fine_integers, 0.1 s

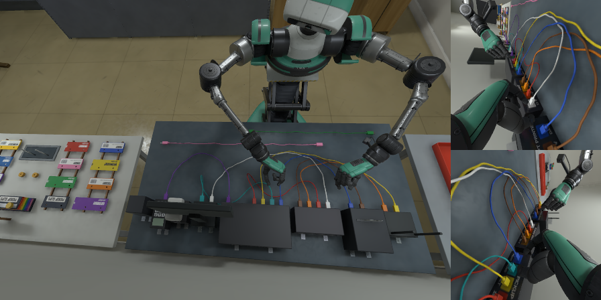R 695 -130 97, 69 -1 -73, -1 100 -2, 15, tips 15 26 124, 15 67 125, 6 44 74, -10 40 66, -22 39 59. L 697 154 96, 67 1 -74, 0 100 1, 14, tips 15 -26 124, 15 -67 125, 6 -43 74, -10 -40 66, -22 -39 60. Base. Camera 927 -249 939, -41 -10 -91, -7 99 -8
69471,-12972,9733,-236,23857,-208,1454,1497,2604,12403,1546,6749,12508,640,4367,7429,-1000,4038,6563,-2159,3907,5924,69725,15419,9563,21,24075,168,1411,1490,-2628,12394,1523,-6749,12500,614,-4328,7406,-989,-4009,6584,-2167,-3916,5991,0,0,0

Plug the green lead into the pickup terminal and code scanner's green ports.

69397,-13157,9743,-223,23843,-163,1466,1510,2582,12406,1536,6723,12501,621,4399,7361,-1003,4039,6547,-2112,3914,5870,69641,15208,9653,27,24062,213,1366,1475,-2700,12395,1508,-6684,12497,613,-4308,7402,-992,-4000,6583,-2150,-3918,5999,-1824,-3976,-13
